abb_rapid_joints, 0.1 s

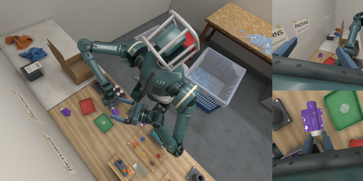R joints 96 48 -122 130 -108 52 10, 334 -125 84, 7 25 -96, 97 -25 0, 26. L joints 44 29 -24 137 -118 59 -7, 401 12 433, 47 -88 -7, -84 -42 -34, 110. Torso joints 420. Base. Camera 576 217 1098, -41 -28 -87, -71 70 11
T_ROB_R: MoveAbsJ [96.4,47.8,-121.8,129.6,-107.6,51.6,9.8], vmax, fine, tool0;
T_ROB_R: g_MoveTo 26.2;
T_ROB_L: MoveAbsJ [44.3,29.4,-24.1,136.9,-118.3,58.6,-6.6], vmax, fine, tool0;
T_ROB_L: g_MoveTo 110.0;
Set_torso [419.5];
Set_base [0.0,0.0,0.0];

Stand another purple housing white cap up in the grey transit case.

T_ROB_R: MoveAbsJ [98.8,47.6,-120.7,131.5,-105.1,58.6,19.2], vmax, fine, tool0;
T_ROB_R: g_MoveTo 0.0;
